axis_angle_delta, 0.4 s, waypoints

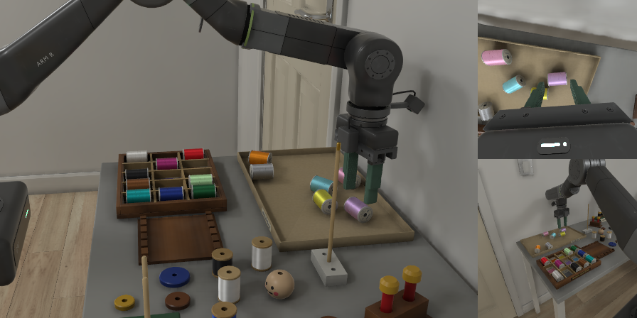R 753 -171 59, 0 0 -100, 19 -98 0, 51. Base. Camera 357 -985 471, 20 90 -38, 98 -22 1

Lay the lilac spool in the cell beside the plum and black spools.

position: 0.0 0.0 -2.0; rotation: 0.10 0.53 0.84 0.3
base: -0.1 0.0 0.0
